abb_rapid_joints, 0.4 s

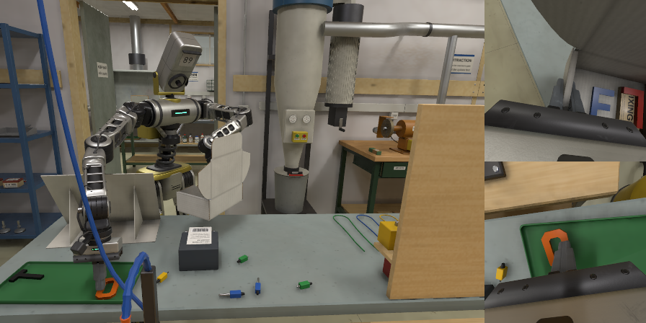R joints 57 58 -74 31 89 -59 18, 450 -640 25, 13 -12 -98, -72 -70 0, 0. L joints 88 -4 -108 88 53 -79 105, 472 -84 144, 57 4 -82, 5 -100 -1, 9. Torso joints 489. Base. Camera 1138 -992 550, -54 80 -25, 83 56 2
T_ROB_R: MoveAbsJ [57.1,58.0,-74.2,31.2,89.0,-59.3,17.7], vmax, fine, tool0;
T_ROB_R: g_MoveTo 0.0;
T_ROB_L: MoveAbsJ [87.8,-3.9,-108.2,88.0,52.8,-78.6,104.8], vmax, fine, tool0;
T_ROB_L: g_MoveTo 9.1;
Set_torso [489.0];
Set_base [0.0,0.0,0.0];

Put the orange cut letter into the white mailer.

T_ROB_R: MoveAbsJ [62.5,64.8,-79.2,45.5,87.3,-62.6,25.9], vmax, fine, tool0;
T_ROB_R: g_MoveTo 40.0;
T_ROB_L: MoveAbsJ [87.8,-3.7,-108.1,88.2,52.7,-78.5,105.0], vmax, fine, tool0;
T_ROB_L: g_MoveTo 0.0;
Set_base [0.1,0.0,0.0];
